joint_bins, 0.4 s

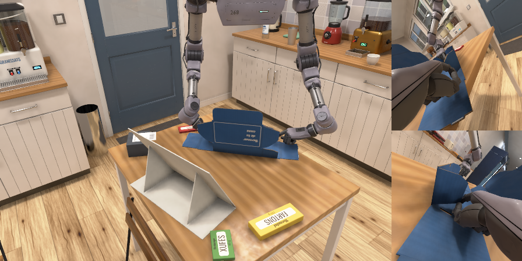R joints -28 5 85 67 -59 -108, 146 -145 -8, 5 24 -97, 29 92 25, 0, tips 33 78 95, 27 112 120, 5 40 64, -11 37 59, -27 36 54. L joints -11 13 70 68 -86 -124, 177 204 2, -7 -34 -94, 19 92 -34, 0, tips 33 -78 94, 26 -110 121, 5 -41 64, -11 -38 59, -27 -36 55. Torso joints 689. Base. Camera 1379 -161 810, -86 -6 -51, -5 100 -4

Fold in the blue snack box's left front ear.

128 128 128 128 128 128 0 128 128 128 128 127 128 128 128 128 128 128 128 128 128 128 130 125 128 125 127 130 0 128 128 128 128 128 128 128 128 128 128 128 128 128 128 128 128 128 128 128
